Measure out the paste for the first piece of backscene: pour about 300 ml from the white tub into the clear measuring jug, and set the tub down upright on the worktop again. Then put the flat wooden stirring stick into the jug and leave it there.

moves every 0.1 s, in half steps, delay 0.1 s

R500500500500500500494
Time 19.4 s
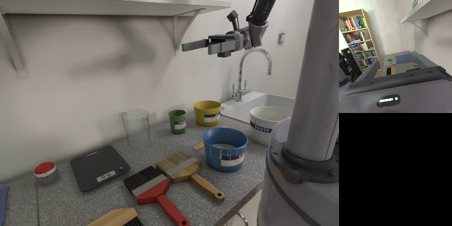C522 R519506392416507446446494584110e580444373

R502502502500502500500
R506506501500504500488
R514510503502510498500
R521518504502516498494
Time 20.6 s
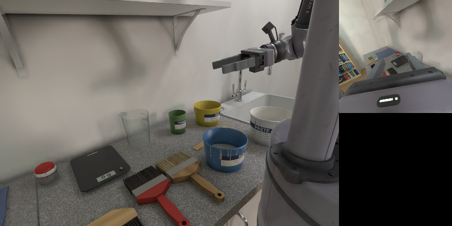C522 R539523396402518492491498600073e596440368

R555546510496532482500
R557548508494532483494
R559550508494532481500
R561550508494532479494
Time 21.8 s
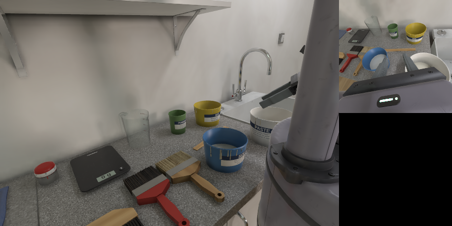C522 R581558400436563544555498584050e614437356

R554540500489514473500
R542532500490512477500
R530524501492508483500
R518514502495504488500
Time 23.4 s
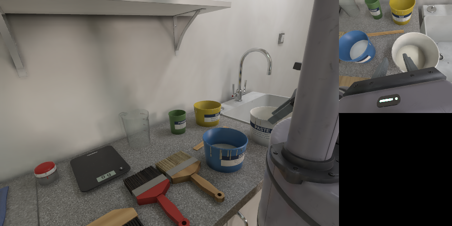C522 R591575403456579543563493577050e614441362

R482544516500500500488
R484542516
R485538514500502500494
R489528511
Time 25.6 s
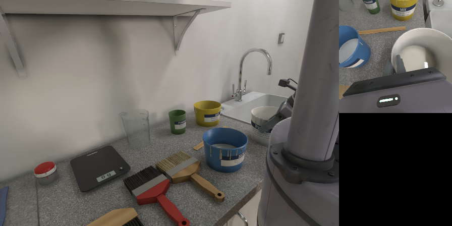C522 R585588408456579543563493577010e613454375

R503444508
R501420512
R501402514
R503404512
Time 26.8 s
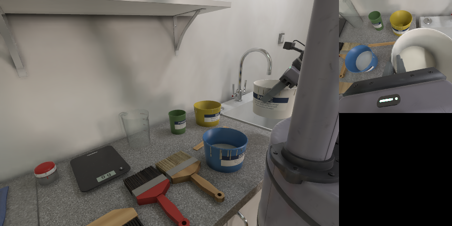C522 R586558412455579543563493577010e603431354

hold
R500496500
R492494499502498498500
R481492496502494498500
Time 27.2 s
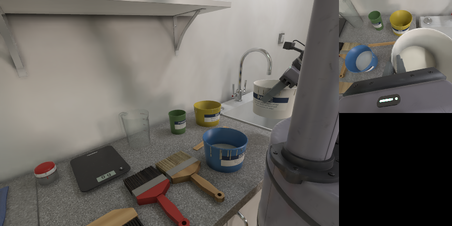C522 R586558412456579543563494577010e603431354

R465490492502490498500
R448488487502486498500
R429486479502482498500
R415484473502478498500
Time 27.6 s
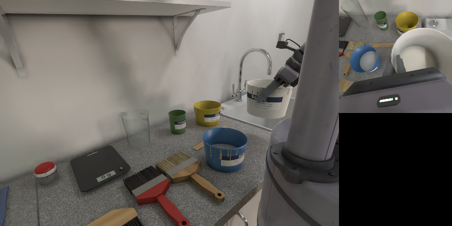C522 R578557410453579539557494582010e599430353

R406480470502474498500
R400478466502472500500
R400478464502470500500
R400478464502472500500
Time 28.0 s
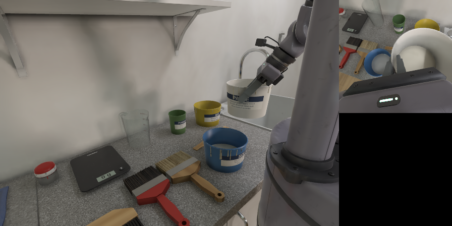C522 R557553404447580529541494591010e589427350

R400480466504474500500
R400478466504474500500
R400478466502476500500
R400478466502476500500
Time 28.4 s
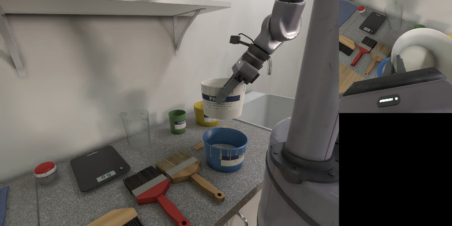C522 R535550396443580517521494598010e579425346

R400478468500480502500
R398480468498484502500
R398480468496488502500
R398482470494490505500
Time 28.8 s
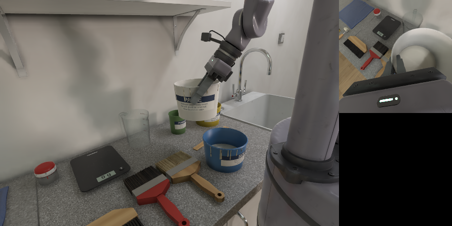C522 R512546388441581506506497600010e570425344

R398484470493494507500
R397484473490498505500
R397484473488500505500
R395484473488500505500
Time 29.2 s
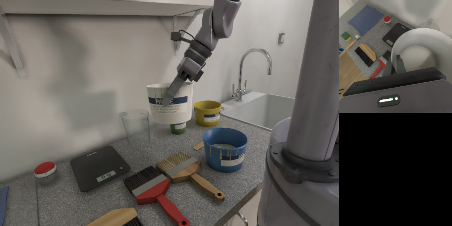C522 R489544381439579496501506600010e560427344

R395484475488502505500
R395484475488504505500
R399484476486504505500
R401484478486504505500
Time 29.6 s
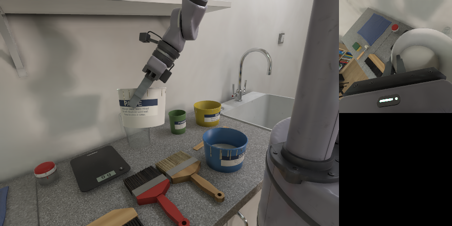C522 R466542375437577487501518598010e549432345

R412484485484504506500
R427486496483506506500
R451488511483506506500
R473488527481504506500
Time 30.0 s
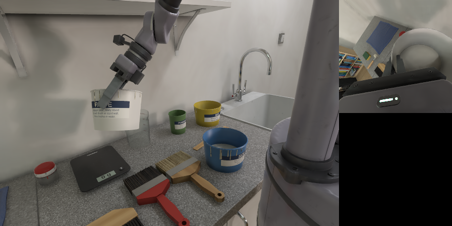C522 R446539371434572477503532595010e539439348

R490490543477502506500
R503492552477502508500
R512492555477502508500
R513490551479502506500
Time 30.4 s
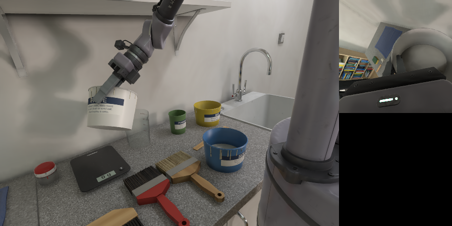C522 R443538378431563465502550586010e536448357

R513492543482502504500
R512494535486500503500
R508496523492500503500
R505496514496502502500
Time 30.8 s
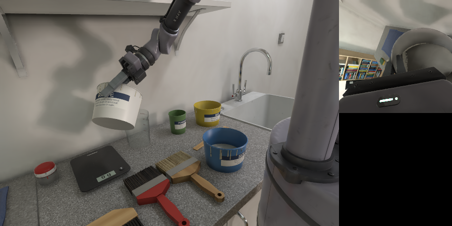C522 R446536388429554455500564577010e537456367

R503498506498502502500
hold
hold
R502496500
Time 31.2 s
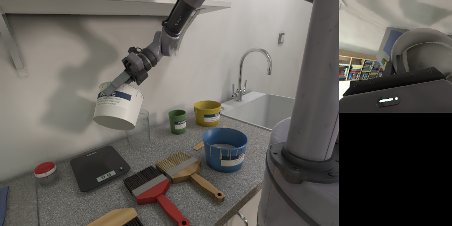C522 R446536390428552455500566575010e537458368

hold
hold
hold
hold
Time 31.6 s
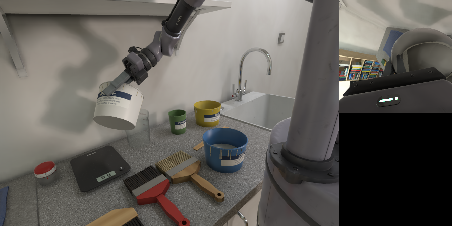C522 R446536390428552455500566575010e538458368

hold
hold
hold
R500498500502500500500
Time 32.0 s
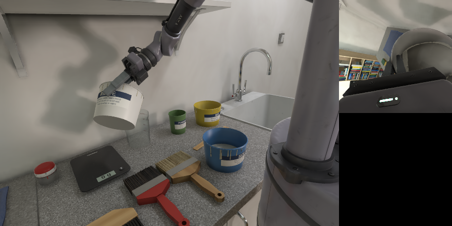C522 R446536390428552455500566575010e538458368

hold
hold
hold
hold
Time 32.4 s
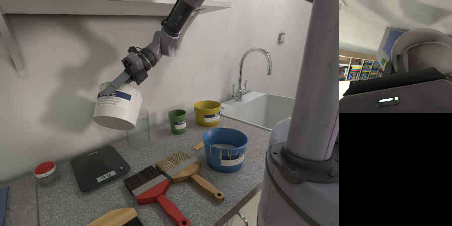C522 R446536390428552455500565576010e537458368

hold
hold
hold
R502496502498500502500
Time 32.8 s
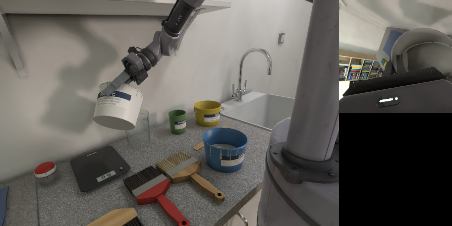C522 R446536390428552455500565576010e537458368

R504494504494500503500
R505494508490500503500
R503496508490500503500
R503496508490500503500
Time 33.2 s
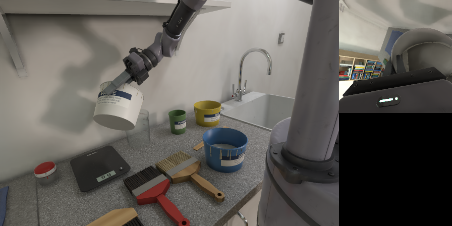C522 R446536390427549452499569572010e538460370

R505496508492500503500
R503494508492500503500
R503494506492500501500
R503494506494500501500
